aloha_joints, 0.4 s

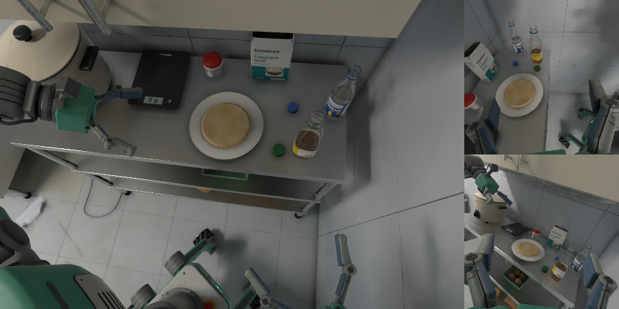R joints 169 19 10 141 -70 55 -166, 400 -91 313, 44 89 -7, 90 -44 8, 116. L joints 171 89 39 142 103 50 22, 380 275 273, 60 -61 -52, -65 -75 12, 116. Torso joints 203. Camera 360 -57 736, 19 30 -93, 70 -71 -9
[2.983, 1.557, 0.685, 2.477, 1.797, 0.874, 0.379, 1.00, 2.944, 0.333, 0.167, 2.468, -1.217, 0.956, -2.898, 1.00, 0.203]

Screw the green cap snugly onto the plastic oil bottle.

[2.894, 1.550, 0.782, 2.473, 1.805, 0.875, 0.382, 1.00, 2.954, 0.332, 0.167, 2.468, -1.219, 0.952, -2.888, 1.00, 0.162]
